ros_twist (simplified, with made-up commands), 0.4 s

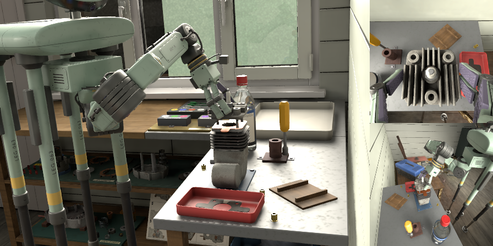R 543 216 226, 48 20 -85, 38 -93 -1, 102. Base. Camera 1313 -813 536, -65 71 -26, 75 66 -8

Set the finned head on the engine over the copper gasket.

twist: {linear: {x: 0.000, y: 0.000, z: -0.025}, angular: {x: 0.00, y: 0.00, z: 0.00}}
gripper: {position: 0.082}
cmd_vel: {linear: {x: 0.000, y: 0.000}, angular: {z: 0.000}}
